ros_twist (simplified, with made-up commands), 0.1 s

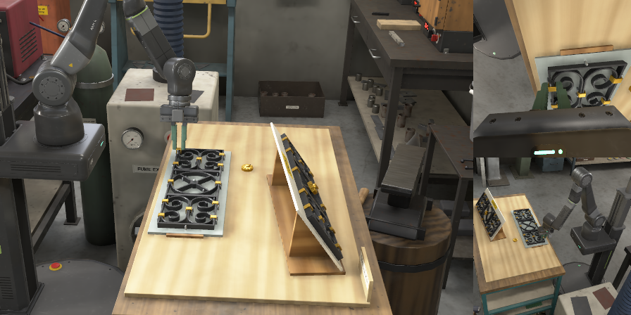R 438 -54 55, 1 -26 -97, 100 0 1, 15. Base. Camera 664 -1749 858, -3 90 -44, 100 4 3

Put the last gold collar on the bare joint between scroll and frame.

twist: {linear: {x: 0.003, y: 0.005, z: -0.023}, angular: {x: 0.00, y: 0.00, z: 0.00}}
gripper: {position: 0.006}
cmd_vel: {linear: {x: 0.000, y: 0.000}, angular: {z: 0.00}}
